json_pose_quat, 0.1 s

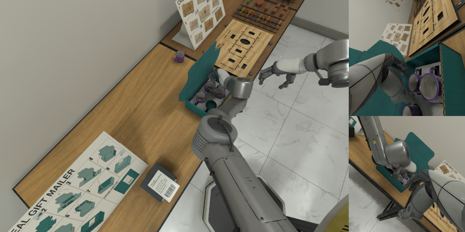R 488 -301 933, 0 0 -100, 87 49 0, 66, tips 12 10 134, 25 92 136, 6 92 136, -11 43 71. L 701 -164 807, 40 30 -87, -81 55 -18, 61, tips 12 -12 134, 25 -89 135, 7 -89 135, -11 -43 71. Base. Camera 368 272 1548, 36 -20 -91, -56 -83 -4
{"right": {"position": [0.488, -0.301, 0.933], "rotation": [0.001, 0.504, 0.864, 0.001], "gripper": 0.066, "thumb": [0.012, 0.010, 0.134], "index": [0.025, 0.092, 0.136], "middle": [0.006, 0.092, 0.136], "ring": [-0.011, 0.043, 0.071]}, "left": {"position": [0.701, -0.164, 0.807], "rotation": [0.256, -0.472, 0.843, 0.037], "gripper": 0.061, "thumb": [0.012, -0.012, 0.134], "index": [0.025, -0.089, 0.135], "middle": [0.007, -0.089, 0.135], "ring": [-0.011, -0.043, 0.071]}, "base": [0.000, 0.000, 0.000]}

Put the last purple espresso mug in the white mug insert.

{"right": {"rotation": [0.001, 0.504, 0.864, 0.000], "thumb": [0.012, 0.009, 0.134], "middle": [0.007, 0.091, 0.136]}, "left": {"position": [0.693, -0.151, 0.842], "rotation": [0.247, -0.473, 0.845, 0.035], "gripper": 0.060, "index": [0.025, -0.090, 0.135], "middle": [0.007, -0.090, 0.135], "ring": [-0.011, -0.044, 0.071]}}
